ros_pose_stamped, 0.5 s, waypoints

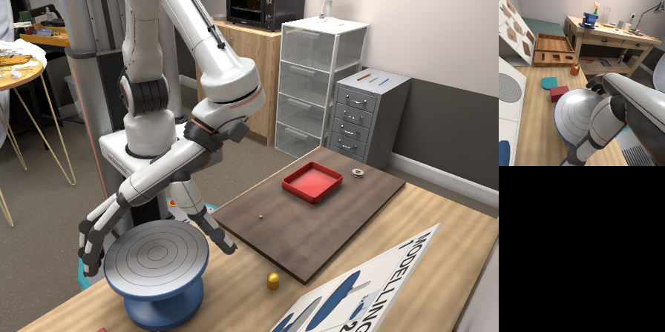R 598 -263 856, 31 -18 -93, -50 -87 0, 136, tips 21 -37 162, 30 170 162, 6 171 163, -18 169 159, -41 169 129. Camera 961 -417 1273, -62 57 -54, 67 74 1
pose: {position: {x: 0.5985, y: -0.2630, z: 0.8565}, orientation: {x: 0.949, y: -0.254, z: 0.179, w: 0.049}}
gripper: {position: 0.1363}
thumb: {thumb_x: 0.0213, thumb_y: -0.0374, thumb_z: 0.1624}
index: {index_x: 0.0296, index_y: 0.1697, index_z: 0.1625}
middle: {middle_x: 0.0055, middle_y: 0.1707, middle_z: 0.1632}
ring: {ring_x: -0.0177, ring_y: 0.1695, ring_z: 0.1594}
little: {little_x: -0.0409, little_y: 0.1688, little_z: 0.1286}

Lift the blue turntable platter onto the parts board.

pose: {position: {x: 0.5985, y: -0.2631, z: 0.8566}, orientation: {x: 0.949, y: -0.254, z: 0.179, w: 0.049}}
thumb: {thumb_x: 0.0214, thumb_y: -0.0243, thumb_z: 0.1704}
index: {index_x: 0.0300, index_y: 0.1628, index_z: 0.1681}
middle: {middle_x: 0.0056, middle_y: 0.1603, middle_z: 0.1712}
ring: {ring_x: -0.0177, ring_y: 0.1447, ring_z: 0.1724}
little: {little_x: -0.0399, little_y: 0.1456, little_z: 0.1469}
